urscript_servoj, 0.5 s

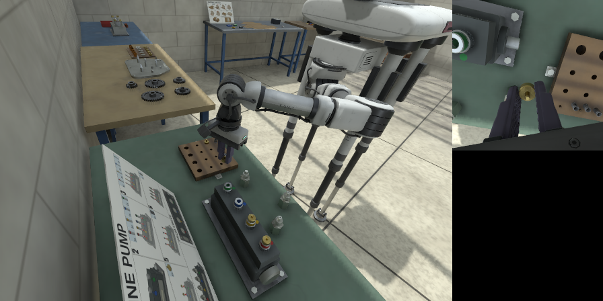R joints -56 101 83 99 78 95 118, 747 48 151, 0 0 -100, 31 -95 0, 18. Torso joints 584. Base. Camera 1063 439 596, -49 -60 -64, -81 58 8
servoj([-0.9790, 1.7631, 1.4534, 1.7308, 1.3611, 1.6535, 2.0545])
rq_move(212)
set_torso([0.584])
set_base([0.000, 0.000, 0.0000])

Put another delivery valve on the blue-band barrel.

servoj([-1.0220, 1.7755, 1.4500, 1.4532, 1.3835, 1.7126, 2.3686])
rq_move(235)
